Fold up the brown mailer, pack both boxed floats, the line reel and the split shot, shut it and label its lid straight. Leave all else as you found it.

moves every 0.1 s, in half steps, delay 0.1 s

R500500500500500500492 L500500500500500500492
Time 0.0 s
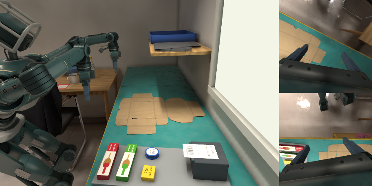C522 R434591475499600500478499598110e418546401 L454586579500600500477500597110e384543603

R500506512 L506508499498500498500
R502516530504498497477 L511520496494498499479
R505530554505496497500 L521534494491496498500
R508542576507496494478 L530548488487496497478
R508550588509496494500 L536556486485496495500
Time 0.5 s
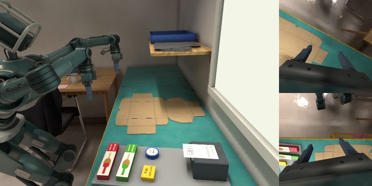C522 R434595483501600503476497597082e421547405 L458591578502600495476505597082e385546603

R507552591509496494477e532510565 L536558488483496495477
R507550591509496494500e529510570 L536554486485496495500
R507548591509496494477e525512572 L536556486485494495477
R508548588509496494500e523520571 L536556486485494495500
R509550590509496492478e519522572 L536556486484496493478
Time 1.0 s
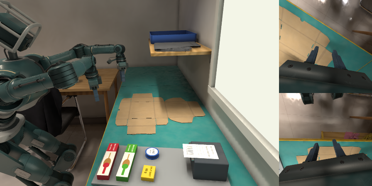C522 R436609508506599511472491596041e429550424 L468607575506598480472521594041e391556602

R509550590511496492500 L536554486484496493500
R507550593511496494478 L536556488485496495478
R507548591509496494500 L536556488485494495500
R508548588509496494485 L536554488483494495485
R508542578509496494500 L531546490485496495500
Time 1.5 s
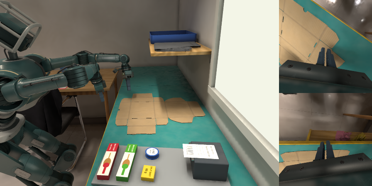C522 R437623533511598519468486594003e433558445 L478622571512593466469536588003e396567597

R506532558507496494500 L525536491491498496500
R503520536 L513522495495498497500
L505508497
hold
hold
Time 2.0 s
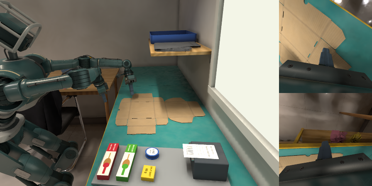C522 R438629544514596523466483592000e433563456 L482629570515591460469543585000e399574592

hold
hold
B501500499
B506503490
B515508474
B526513458
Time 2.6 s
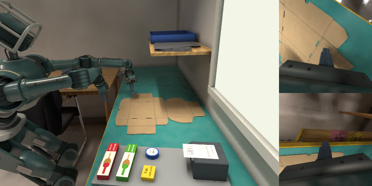C522 R441629543514596523467483593000e433563456 L485629568515591460470542586000e401574592

R502502502 B534517445
B540519437
B542520433
B540519435
B535517443
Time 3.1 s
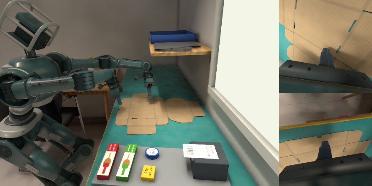C522 R464629532519596519487483598000e439563448 L512629547506591458488542590000e436574587

L498498500500500500500 B529514452
B520509467
B509504484
hold
hold
